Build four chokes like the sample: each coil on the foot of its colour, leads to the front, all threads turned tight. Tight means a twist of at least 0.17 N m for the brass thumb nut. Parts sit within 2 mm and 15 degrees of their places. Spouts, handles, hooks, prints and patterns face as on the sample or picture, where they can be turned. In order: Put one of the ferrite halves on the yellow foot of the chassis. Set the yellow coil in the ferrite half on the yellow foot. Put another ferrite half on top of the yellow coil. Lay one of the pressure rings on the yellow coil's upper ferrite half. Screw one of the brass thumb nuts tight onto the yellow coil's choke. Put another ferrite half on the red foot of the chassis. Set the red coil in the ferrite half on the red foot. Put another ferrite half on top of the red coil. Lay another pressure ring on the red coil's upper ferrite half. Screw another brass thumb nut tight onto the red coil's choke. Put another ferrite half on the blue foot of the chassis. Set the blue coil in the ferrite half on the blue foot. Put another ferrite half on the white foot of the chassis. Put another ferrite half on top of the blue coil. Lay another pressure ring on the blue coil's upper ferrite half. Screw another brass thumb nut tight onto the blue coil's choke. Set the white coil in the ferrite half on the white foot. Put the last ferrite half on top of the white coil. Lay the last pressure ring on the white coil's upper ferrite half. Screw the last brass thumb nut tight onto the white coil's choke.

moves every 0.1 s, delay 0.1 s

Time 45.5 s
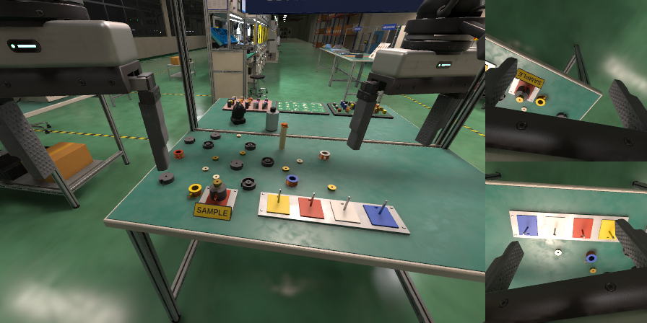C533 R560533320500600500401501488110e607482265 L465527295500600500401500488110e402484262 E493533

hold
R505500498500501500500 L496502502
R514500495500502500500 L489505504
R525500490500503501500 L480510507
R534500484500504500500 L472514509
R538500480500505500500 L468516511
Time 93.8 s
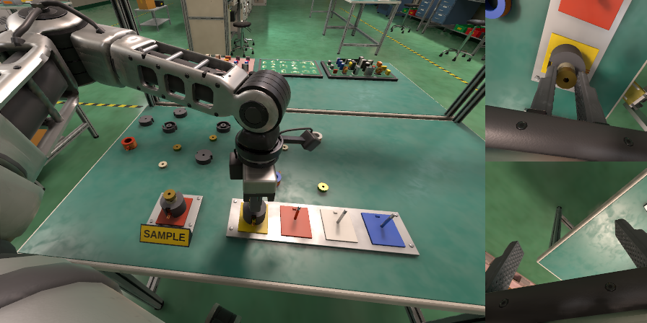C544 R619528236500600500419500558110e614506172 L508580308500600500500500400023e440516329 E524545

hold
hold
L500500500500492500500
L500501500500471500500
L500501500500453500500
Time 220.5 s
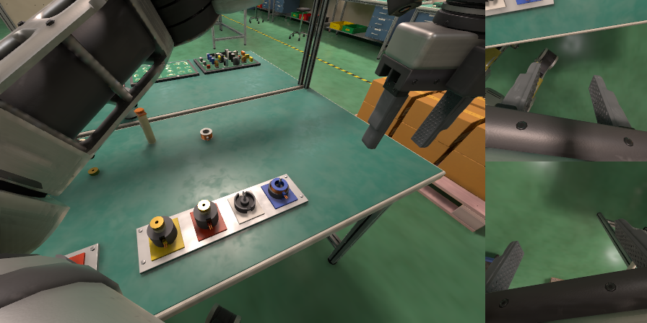C544 R619528236500600500419500558110e614507172 L553538303500600500600500504059e484499318 E524545

R500500500
hold
hold
hold
E512498
E537495
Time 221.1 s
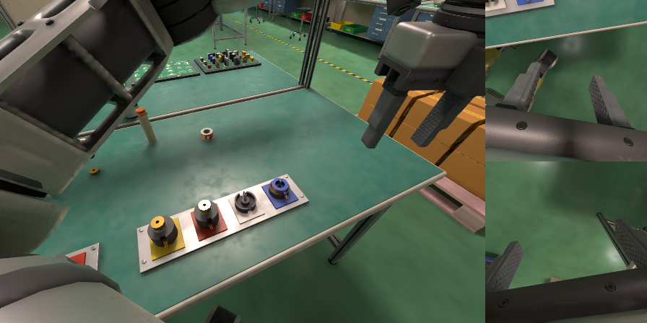C544 R619528236500600500419500558110e614507172 L553538303500600500600500504059e484499318 E524545

E567491
E586489
E584489
E560492
hold
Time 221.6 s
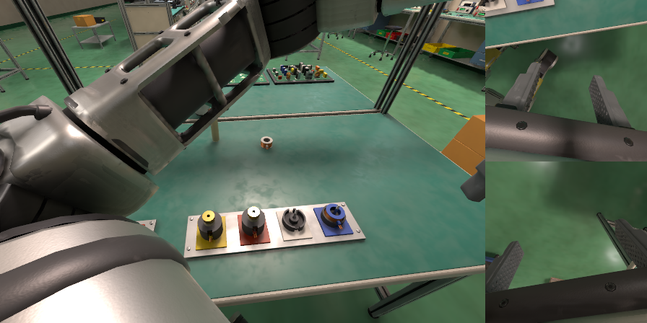C542 R614529194500600500444500583110e587508136 L575539280500600500595500469059e516500318 E544542

hold
hold
hold
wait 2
L492503507500498500506
L482506515500496500500
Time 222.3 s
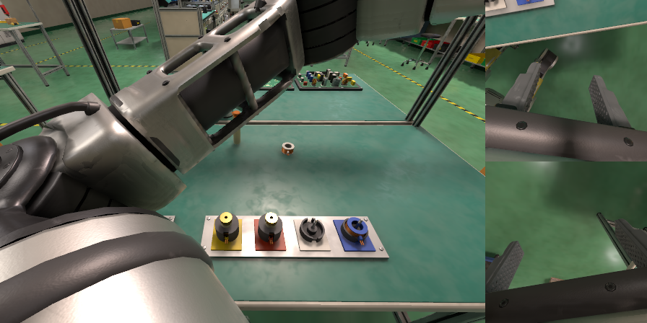C541 R611530185500600500451500587110e579508130 L578539274500600500592500462059e522500316 E549541

L469509526500492500500
L458510535500488500500e460506539
L452510540499485500500e451506540
L451510540499484500500e447509536
L451511540500482501500e445510530
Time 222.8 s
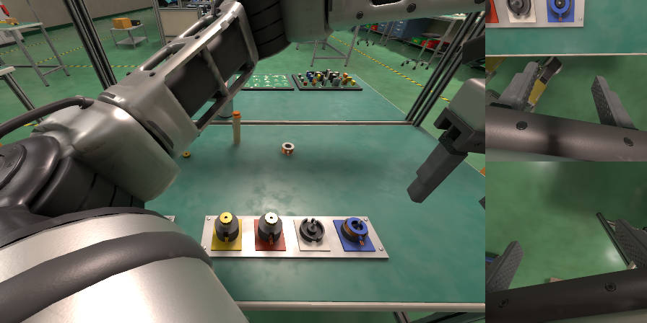C541 R611530185500600500451500587110e579508129 L561544289501600500598499478065e505503333 E549541

L451511541500480501500e442509524
L451510541500479501500
L451510541500479501500
L451511541500478501500
L451511541500477501500
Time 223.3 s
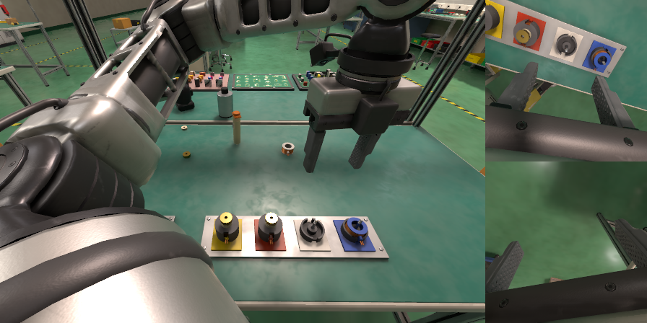C541 R611530185500600500451500587110e580508130 L535549311501600500599499514065e473510346 E549541

L451510540500476501500
L452510540500475501500
L452510540501475500500
L452510541501475500500
L452510541500474501500
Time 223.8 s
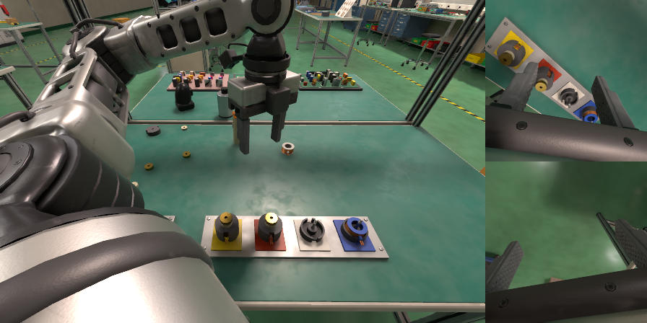C541 R611530185500600500451500587110e580508130 L509555333501600500583500556065e440520343 E549541

L452511541500474501500
L452510540500475501500
L451510540500475500500
L452510541501475500500e477509478
L452511541501475501500e483509483
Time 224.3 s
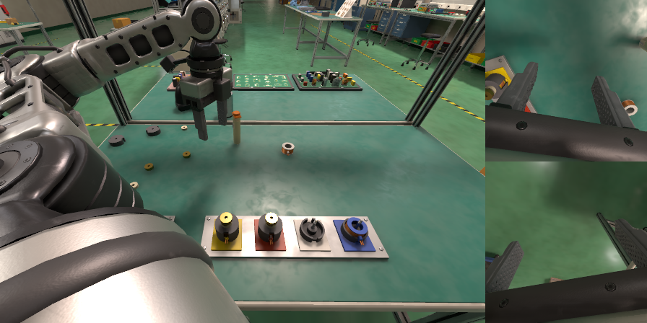C541 R611530185500600500451500587110e580508130 L483561355501600499547501588065e418527330 E549541

L452510541500476501500e489507487
L452510541500477500500e492503490
L453510541501477500500e495501494
L453511541501478501500e499501498
L453511542501480501500
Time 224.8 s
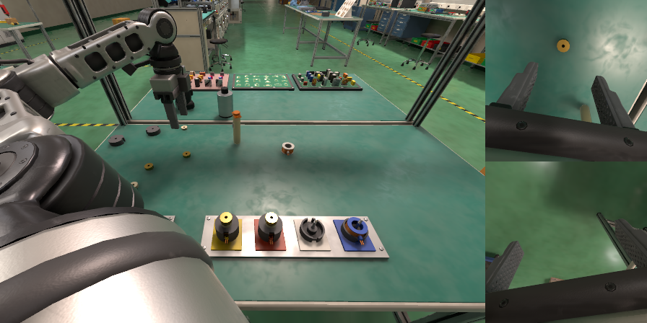C541 R611529185500600500451500587110e580508130 L456566377501600499504501600065e411530323 E549541

L453510542501481500500
L453510542501482500500
L454513541501483501500
L461522537501485501500
L467531531501488500500
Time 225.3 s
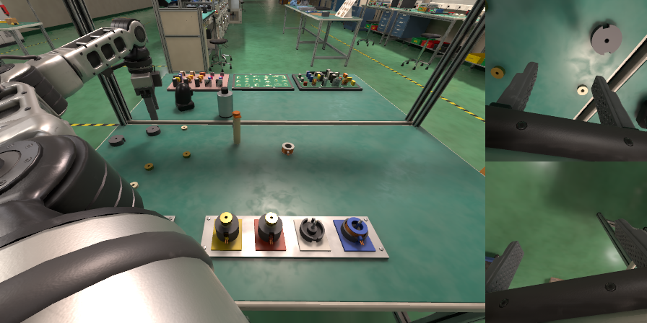C541 R611530185500600500451500587110e580509130 L430573398500600499469501595065e417528328 E549541

L478531521501491500500
L490526512501494501500
L499516505501497501500
L501506502
L501501501
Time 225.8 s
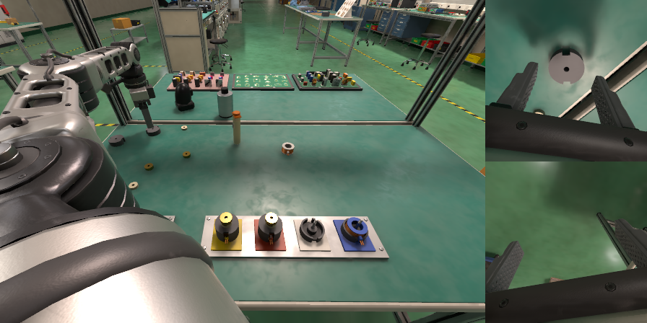C541 R611530185500600500451500587110e580508129 L420586407500600500454500589065e426528336 E549541

hold
L501501501
L502508501
L502518502
L502520502
L501516501
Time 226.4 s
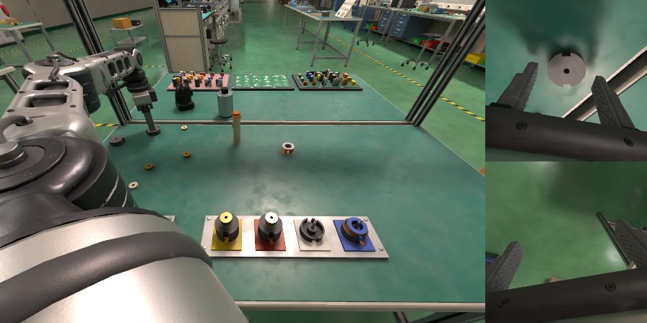C541 R611530185500600500451500587110e580508130 L420590408500600500454500589065e427528336 E549541

L500509500
L500504500500500500479
hold
hold
hold
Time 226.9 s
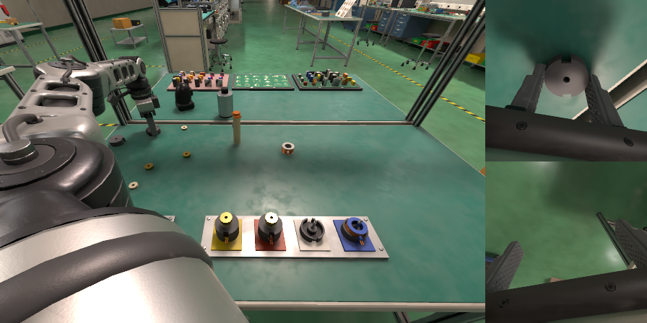C541 R611530185500600500451500587110e580508130 L421595408500600500454500589048e428530337 E549541

hold
L501493500
L503484498500499500500
L513481490500498499500
L525482481500497499500
L533485475500496500500
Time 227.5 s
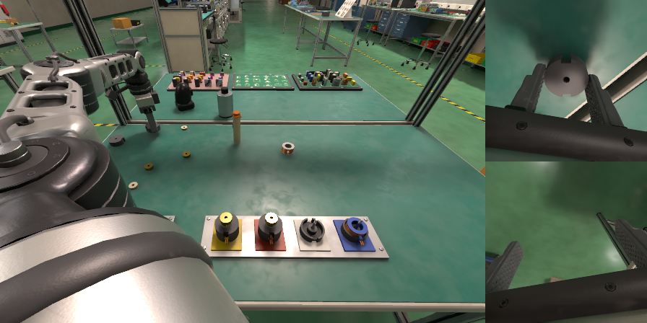C541 R611530185500600500451500587110e580508129 L423590406500600500453500588048e424528334 E549541

L541489468500495500500e478502480
L548492463499494500500e483504482
L552493460499492500500e489503487
L553494460499491499500e494502491
L553495460499491499500
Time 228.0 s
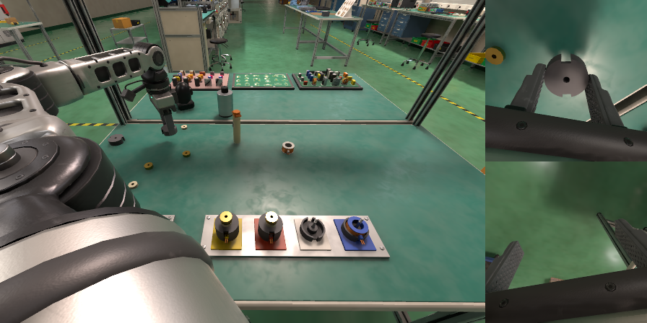C541 R610529185500600500451500587110e580508130 L446583389499600501444499583048e413528325 E549541

L553495461499491499500
L554495461499490500500
L554495461499490500500
L554494461499490499500
L554494461499489499500
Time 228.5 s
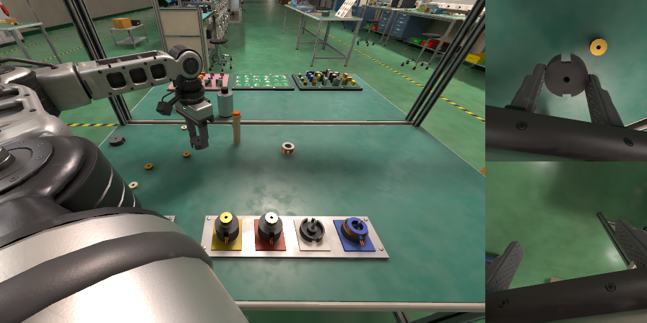C541 R611530185500600500451500587110e580508130 L474581368500600501430499571048e414528326 E549541

L554495461499489500500
L554495461499489500500
L553494462499489500500e539494524
L553494462500489499500e545492524
L553494462500489499500e551489522
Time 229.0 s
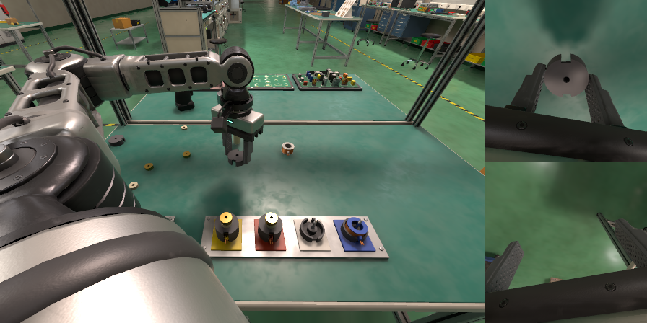C541 R611530185500600500451500587110e580509130 L502578347500600500417500556048e431526339 E549541

L553494462500490500500
L553494463499490500500
L553495463499490499500
L553494463500491499500
L554494463500492500500e564491498
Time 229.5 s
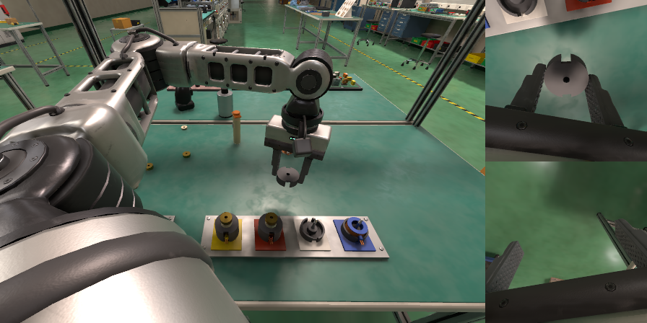C541 R611529186500600500451500587110e580508130 L528575329499600500409499541048e462521348 E549541

L554495463500493500500e565491491
L551498465500493499500e559493486
L542506472500495499500
L530513481500497499500
L515513491
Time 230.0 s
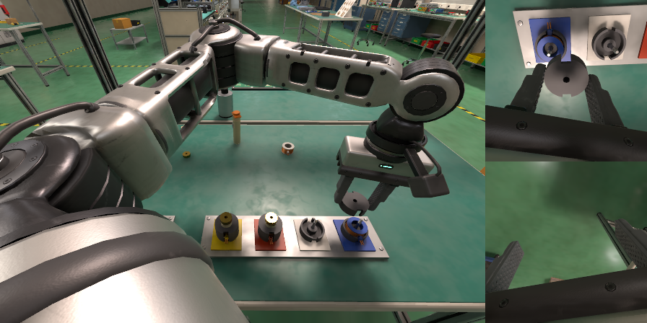C541 R611530186500600500451500587110e580508130 L557574308500600500404499527048e494518343 E549541

L504509497
L500504500
hold
hold
hold
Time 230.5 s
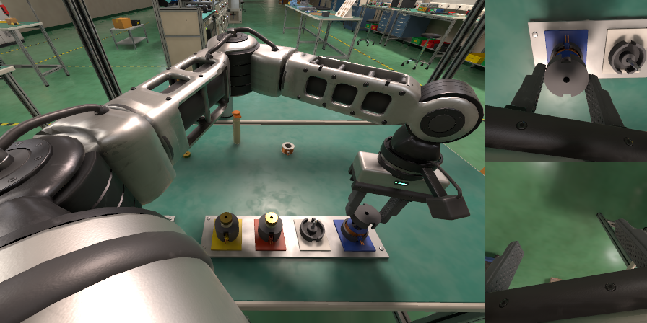C541 R611529185500600500451500587110e580508130 L561578305500600500404500526048e498520341 E549541

L499501501500499500500
L499502501
L500504501
L500505501
L500505500
L500506500
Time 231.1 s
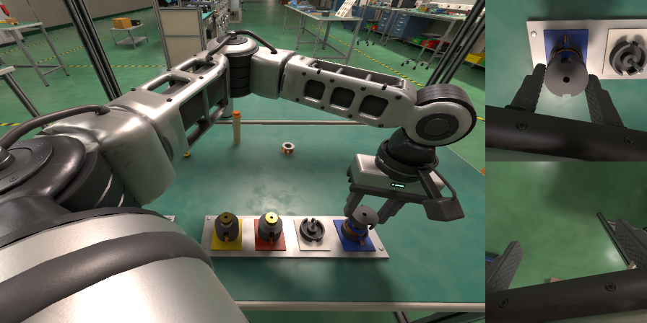C541 R611529185500600500451500587110e580508130 L561580306500600500403500526048e498521341 E549541

L500506500
L500506500
L500505500
L500505500
L500505501
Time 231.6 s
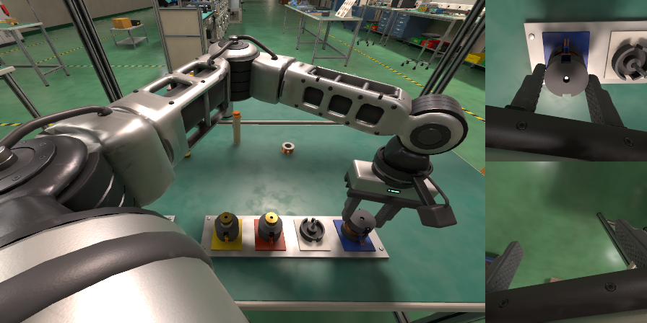C541 R611529185500600500451500587110e580508130 L561583306500600500403500525048e498523341 E549541

L500506501
L500506501
L500506501
L500505501
L500505501
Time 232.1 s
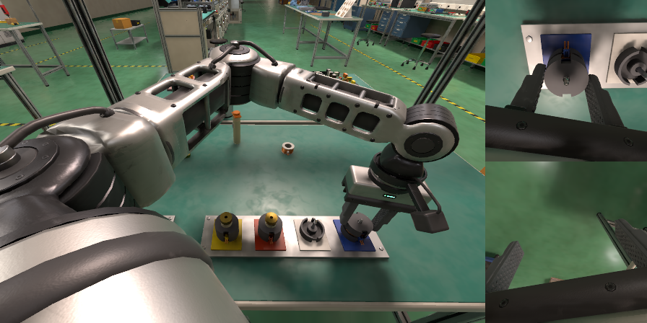C541 R611529185500600500451500587110e580508130 L561586306500600500403500526048e499524341 E549541

L500504501
hold
hold
L500501501500500500512
hold
hold
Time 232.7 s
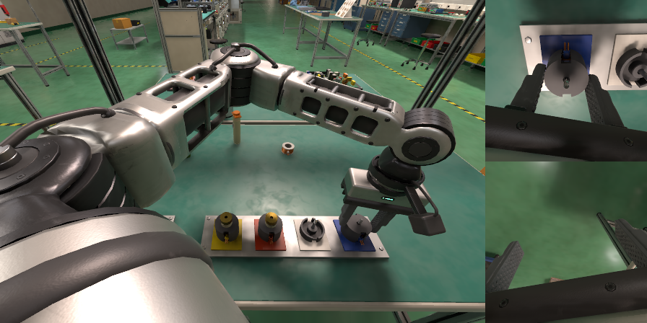C541 R611529186500600500451500587110e580508130 L561588306500600500403500526048e499525341 E549541

hold
L499495499
L499484499
L496475502
L487473506
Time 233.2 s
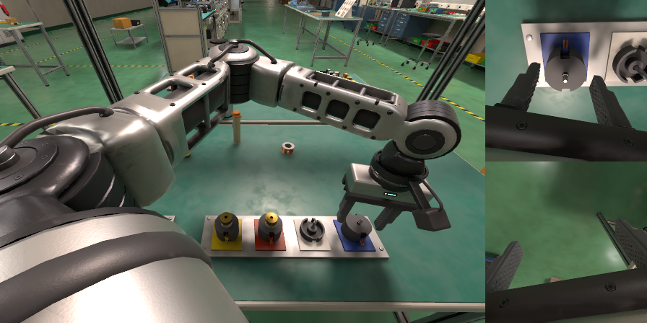C541 R611529185500600500451500587110e580508130 L561583306500600500403500526060e498524341 E549541

L472478513500500500478e470486510
L455488520
L443497524
L439502524
L438503523
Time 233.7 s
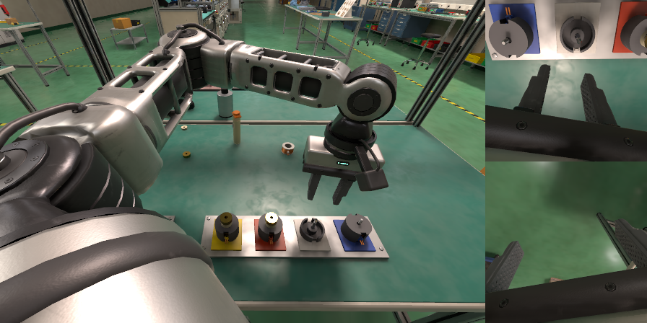C541 R611529185500600500451500587110e580509130 L540576315501600500403501525038e478520347 E549541

L438503522
L437503521
L437504520
L436504519
L436504518
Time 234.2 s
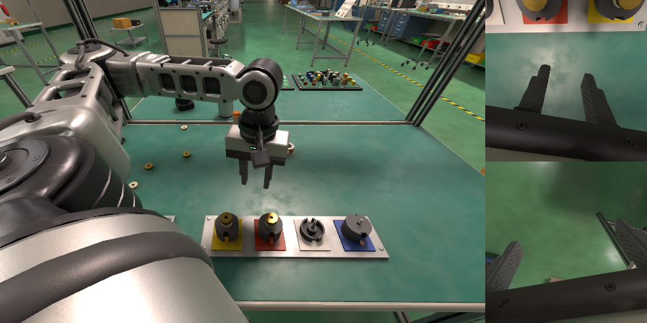C541 R611529185500600500451500587110e580509130 L506578327501600500403501525038e439525343 E549541

L436503516
L436503515e444513444
L435503515e451514439
L435504513e462514438
L435504512
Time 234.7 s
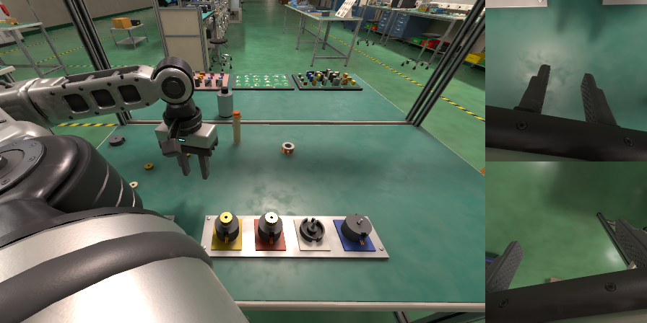C541 R611530185500600500451500587110e580509130 L472580335501600500403501526038e405531315 E549541

L435504511500500501500
L434504510e485505447
L434507509e491505454
L444510507e495503465
L462514505e498502479
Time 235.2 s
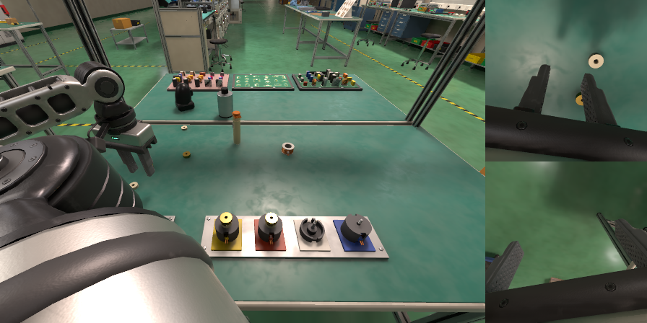C541 R611530186500600500451500587110e580509130 L437582340501600500403501525038e394535285 E549541

L480513503
L492508502
hold
L500500500
hold
L500505500
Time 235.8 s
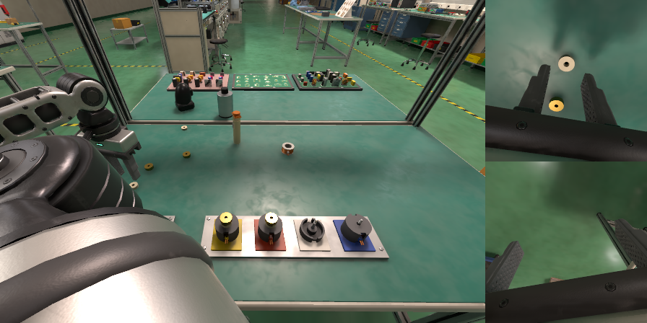C541 R611530185500600500451500587110e580509130 L429587341500600500403500526038e393536279 E549541

L500516500
L499522500
L499520500
L500514500e501504501
L501507500e501505501
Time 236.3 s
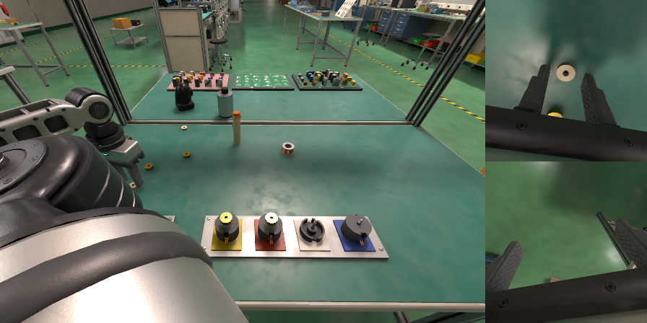C541 R611530185500600500451500587110e580509130 L429594341500600500403500526038e393536278 E549541

L500502500500500500480
hold
hold
hold
L501496500
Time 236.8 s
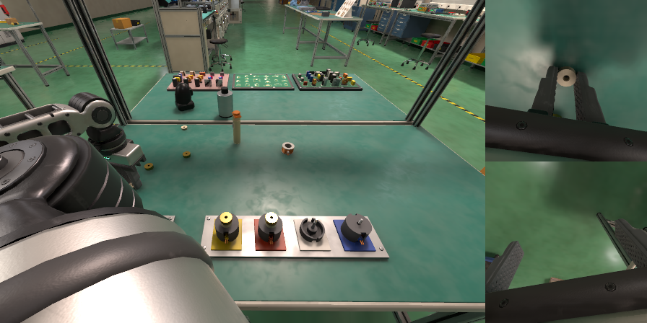C541 R611529186500600500451500587110e580508130 L429596341500600500403500526021e393538278 E549541

L502488500
L511481499
L530479497
L546481495500501500500e503498527
L556487493e506500537
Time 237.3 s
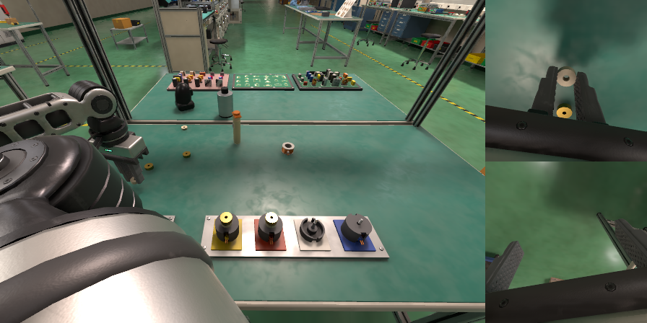C541 R611529185500600500451500587110e580508130 L435589341500600500403500526021e394536281 E549541

L560491492e511500546
L561493491e515496552
L561493490500501500500e523492558
L561494489e529490560
L561493488500501499500
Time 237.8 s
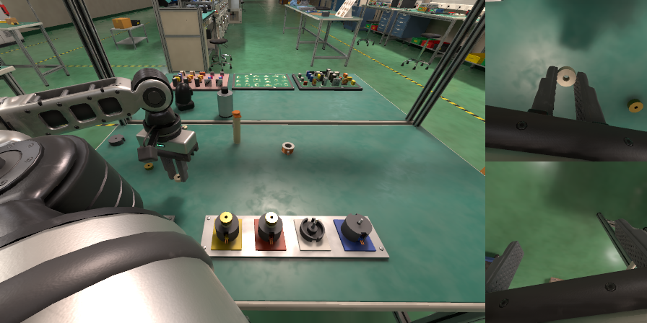C541 R611529186500600500451500587110e580508130 L467584336499600500404499527021e401534307 E549541

L560494487
L560493486499501499500
L560493485
L560493484500501499500e565482539
L560493483e568481531
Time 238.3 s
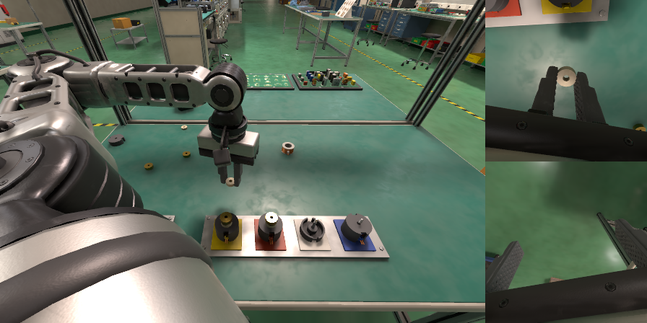C541 R611529185500600500451500587110e580508130 L499580329499600500404500529021e427526337 E549541

L559493483
L559494481500501500500
L559494480
L558493478500501499500
L557494478500501499500e563490494
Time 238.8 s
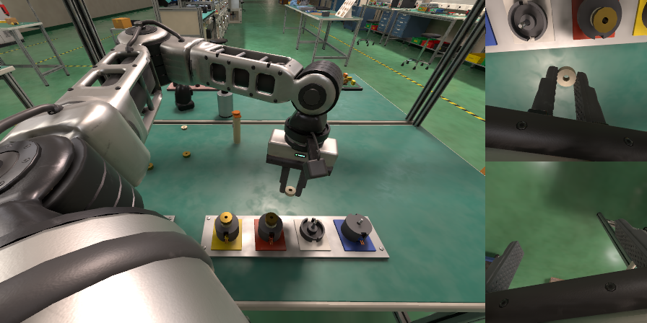C541 R611529185500600500451500587110e580508130 L531576318499600500405499530021e465518348 E549541

L557495477
L552500479500501499500
L540508483
L525513489
L511512496
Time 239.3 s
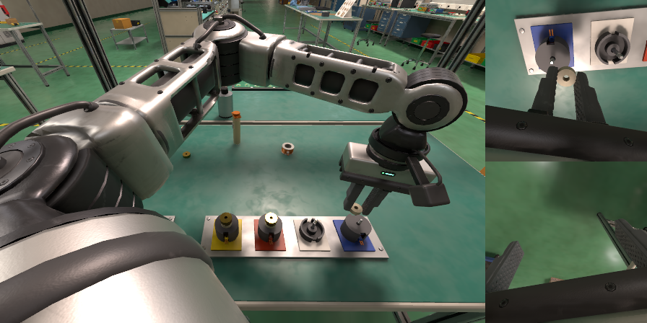C541 R610530185500600500451500587110e580509130 L558576307499600500405500531021e495517342 E549541

L502508500
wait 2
L500500500
hold
L500501500
L500502500
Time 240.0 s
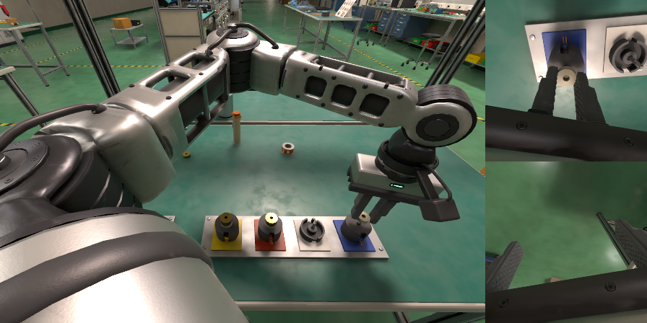C541 R611530185500600500451500587110e580509130 L561580305500600500405500532021e498518341 E549541

L500503500
L500505500
L500506500
L500506500
L500505500
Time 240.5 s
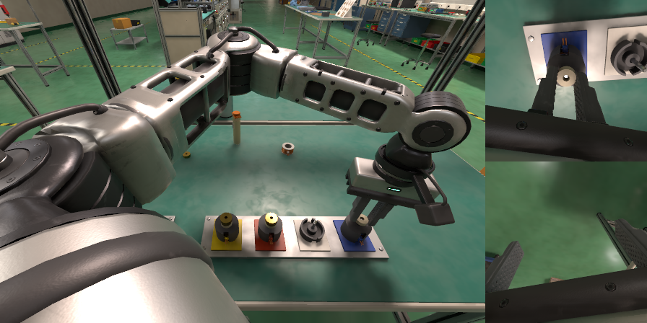C541 R611530185500600500451500587110e580509130 L561582305500600500405500532021e498520341 E549541

L500506500
L500506500
L500505500
hold
hold
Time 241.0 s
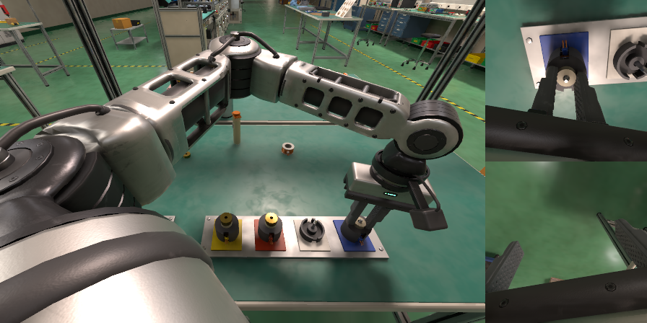C541 R611530185500600500451500587110e580509130 L561585305500600500405500532021e499521341 E549541

L500501500500500500512
hold
hold
hold
L500497500
L500488500
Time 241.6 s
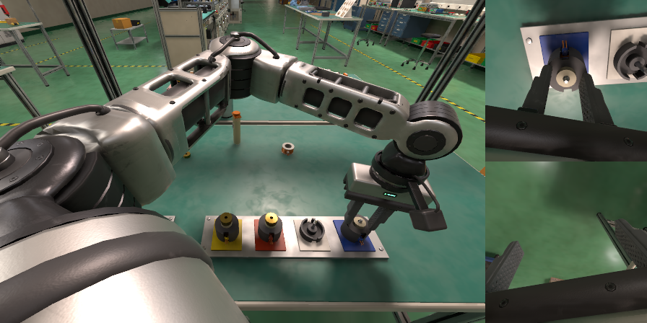C541 R611530185500600500451500587110e580509130 L561585305500600500405500532033e499521341 E549541

L495480503500500500507e494487501
L482479512e479487507
L468484521e464492512
L456492529e448498515
L449499533e439503513
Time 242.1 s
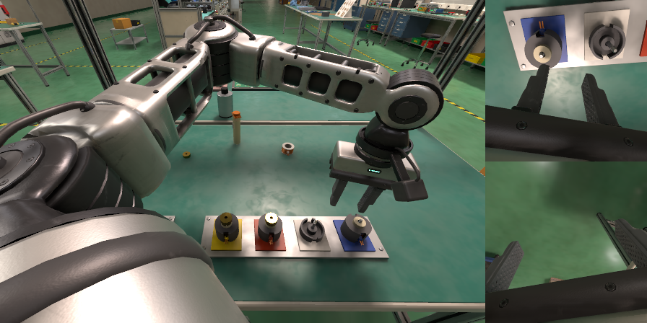C541 R611530185500600500451500587110e580509130 L552576312501600500405500532040e490517344 E549541

L446502534e436506508
L446503535e435508502
L447504535e436509496
L447504534
L446503534
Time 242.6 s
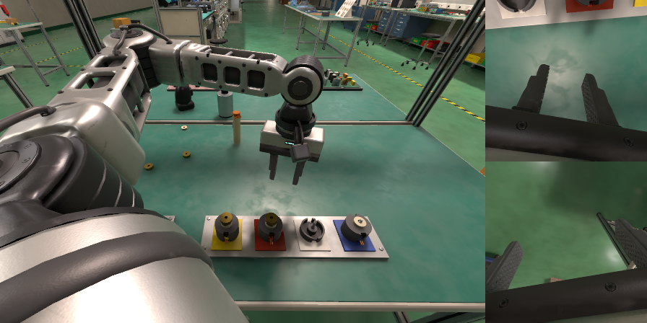C541 R611530185500600500451500587110e580509130 L526577329501600500405501532040e455520347 E549541

L446503535
L447504535
L447504535
L446504535
L446503535
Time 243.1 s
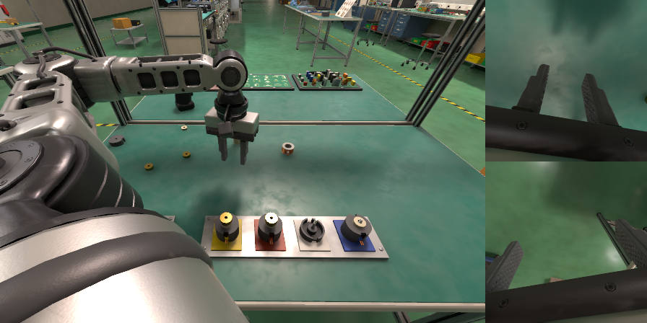C541 R611530185500600500451500587110e580509130 L494580349501600500405501532040e425526335 E549541

L447503535e472509474
L447504534e478509477
L448507533e483507481
L453510530e489506486
L467514522e494502493
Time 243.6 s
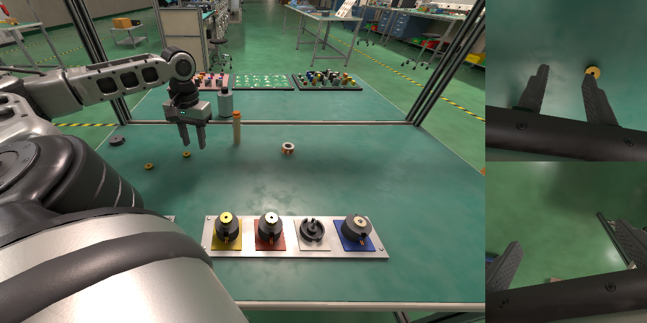C541 R611529185500600500451500587110e580509130 L465582368501600500405501531040e411531322 E549541

L482514513e497500496
L493508505
L499502501
hold
hold
hold
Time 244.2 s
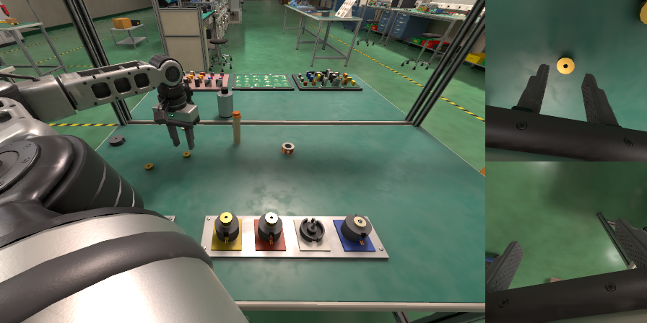C541 R611530185500600500451500587110e580509130 L458587373500600500405500532040e409531320 E549541

L501511500
L501521500
L500522500
L500516500
L500509500
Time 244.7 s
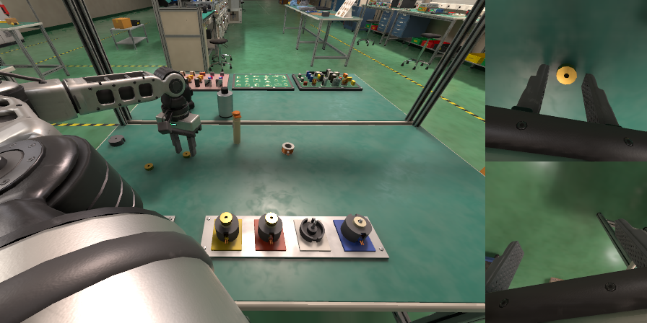C541 R611530185500600500451500587110e580509130 L459594373500600500405500532040e409531320 E549541

L500504500500500500473
hold
hold
hold
L500498500
L500491500
